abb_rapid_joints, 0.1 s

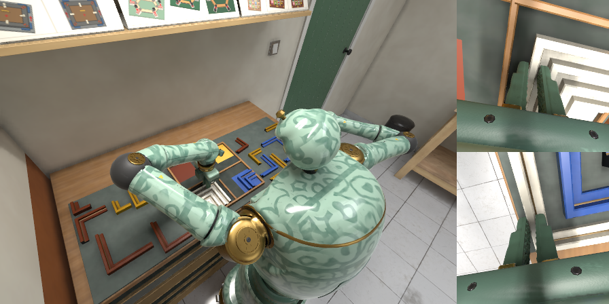R joints 102 111 -95 138 -126 104 84, 279 -436 33, 0 0 -100, 100 1 0, 9. L joints -51 147 58 123 122 -76 14, 414 135 44, 0 0 -100, -100 -1 0, 13. Torso joints 245. Base. Camera -29 414 773, 53 -46 -71, -60 -80 7
T_ROB_R: MoveAbsJ [101.6,110.9,-94.7,138.2,-126.3,104.5,84.0], vmax, fine, tool0;
T_ROB_R: g_MoveTo 8.9;
T_ROB_L: MoveAbsJ [-51.3,147.1,57.7,123.5,121.7,-75.7,13.7], vmax, fine, tool0;
T_ROB_L: g_MoveTo 12.9;
Set_torso [244.6];
Set_base [0.0,0.0,0.0];

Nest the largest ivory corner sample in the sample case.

T_ROB_R: MoveAbsJ [101.7,111.0,-92.7,138.4,-125.7,106.5,83.0], vmax, fine, tool0;
T_ROB_R: g_MoveTo 0.0;
T_ROB_L: MoveAbsJ [-51.0,146.4,59.3,123.3,123.6,-77.7,13.8], vmax, fine, tool0;
Set_torso [247.1];
Set_base [0.1,0.0,0.0];
